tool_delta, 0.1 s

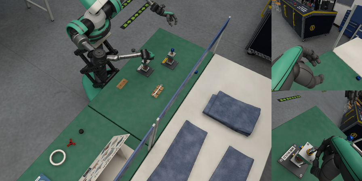R 114 1413 1214, -1 100 0, 45 0 89, 0, tips 19 34 106, 19 56 107, 6 43 67, -10 42 60, -21 40 54. L 352 1304 1549, 42 67 -61, -82 -1 -58, 30, tips 15 -24 124, 24 -69 125, 6 -70 125, -10 -40 66, -21 -40 59. Base. Camera 1574, 1 84 55, 100 -2 0

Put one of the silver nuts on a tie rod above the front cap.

R500500500500500500501t499502499i500498499m500500500r500500500l500500500 L500500500500500500501t499500500i500500500m500500500r500500500l500500500 B500500500
